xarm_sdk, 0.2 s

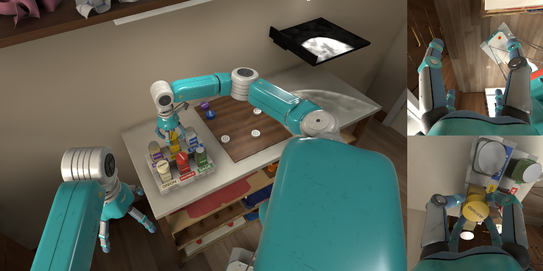R 546 -273 910, 0 -1 -100, -30 95 -1, 50, tips 0 -32 123, 32 0 123, 0 32 123, -32 0 123. L 445 126 1088, 0 0 -100, 0 -100 0, 126, tips 0 73 123, 73 0 123, 0 -73 123, -73 0 123. Base. Camera 153 285 1659, 28 -60 -75, -93 -36 -5
right.set_servo_cartesian([546.3, -273.4, 909.9, -179.7, -0.2, -162.3])
right.set_gripper_position(340)
right.move_thumb(0.0, -32.1, 122.8)
right.move_index(32.1, 0.0, 122.9)
right.move_middle(0.0, 31.8, 122.6)
right.move_ring(-32.3, 0.0, 123.1)
left.set_servo_cartesian([444.9, 126.2, 1087.8, 180.0, 0.2, 0.0])
left.set_gripper_position(850)
left.move_thumb(0.0, 72.7, 123.1)
left.move_index(72.8, 0.0, 123.1)
left.move_middle(0.0, -72.8, 123.1)
left.move_ring(-72.8, 0.0, 123.1)
base.move(0.0, 0.0, 0.0)

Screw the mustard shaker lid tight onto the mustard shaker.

right.set_servo_cartesian([546.2, -273.3, 909.9, -179.7, -0.2, -162.5])
right.set_gripper_position(291)
right.move_thumb(0.0, -28.1, 122.8)
right.move_index(28.1, 0.0, 122.9)
right.move_middle(0.0, 27.8, 122.6)
right.move_ring(-27.3, 0.0, 123.1)
left.set_servo_cartesian([444.7, 126.2, 1087.9, 180.0, 0.1, 0.0])
base.move(0.1, 0.0, 0.0)
